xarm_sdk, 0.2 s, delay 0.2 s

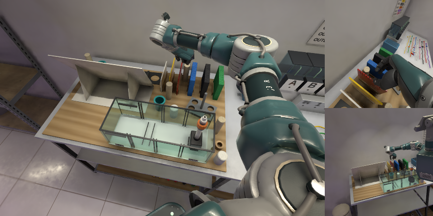R 641 -427 207, 33 -15 -93, -45 -89 -2, 18, tips 15 30 125, 23 63 125, 7 63 126, -10 40 66, -22 39 60. Base. Head -28 54. Camera 119 -39 703, 51 -27 -82, -47 -88 0
arm.set_servo_cartesian([641.2, -426.9, 207.2, -179.0, -21.3, -27.4])
arm.set_gripper_position(159)
arm.move_thumb(15.1, 30.3, 124.6)
arm.move_index(23.4, 63.4, 124.9)
arm.move_middle(6.5, 63.0, 125.6)
arm.move_ring(-9.8, 40.4, 66.3)
arm.move_little(-21.6, 39.1, 60.0)
base.move(0.0, 0.0, 0.0)
head.move(-28.1, 54.4)

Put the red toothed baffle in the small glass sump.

arm.set_servo_cartesian([652.4, -430.7, 176.4, -179.7, -20.1, -38.8])
arm.move_thumb(14.6, 30.2, 124.4)
arm.move_index(23.4, 63.9, 124.9)
arm.move_middle(6.5, 63.1, 125.6)
arm.move_little(-20.5, 38.6, 59.6)
